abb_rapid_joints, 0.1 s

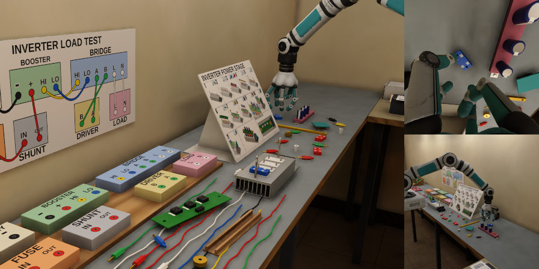R joints 22 58 75 0 47 -157, 652 -244 61, -1 1 -100, -70 71 1, 54, tips 0 -55 147, -20 7 94, 15 20 147, -14 20 147, -49 -16 147. Torso joints 745. Base. Camera 99 1610 523, 43 -85 -30, -89 -46 5
MoveAbsJ [22.5,58.4,75.0,0.0,47.3,-157.1], vmax, fine, tool0;
g_MoveTo 53.6;
Set_thumb [0.0,-55.2,146.9];
Set_index [-19.8,6.9,93.5];
Set_middle [14.6,19.9,147.0];
Set_ring [-14.4,19.9,146.8];
Set_little [-48.5,-15.7,146.9];
Set_torso [744.6];
Set_base [0.0,0.0,0.0];

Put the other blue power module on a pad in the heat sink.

MoveAbsJ [22.6,62.2,70.5,-0.2,47.3,-157.2], vmax, fine, tool0;
g_MoveTo 53.3;
Set_thumb [0.0,-55.0,146.9];
Set_index [-19.9,6.9,93.3];
Set_middle [14.6,20.1,147.3];
Set_ring [-14.6,20.2,147.0];
Set_little [-48.9,-16.4,146.7];
Set_base [0.0,0.2,0.0];
